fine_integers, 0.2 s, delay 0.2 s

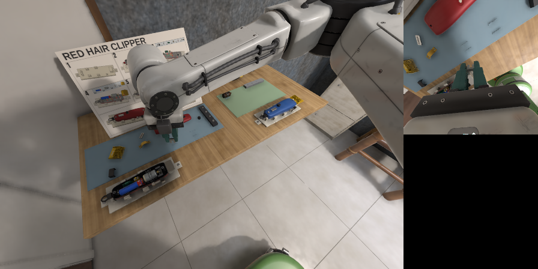R 775 129 935, 1 0 -100, -38 -93 0, 17. Base. Head -28 54. Camera 506 161 1301, 51 -27 -81, -47 -88 0
77540,12946,93528,30833,-6006,135,1690,0,0,0,-4883,9501

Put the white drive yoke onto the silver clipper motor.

73122,17960,93558,26144,-17397,36,1009,-1,-1,-5,-4880,9501
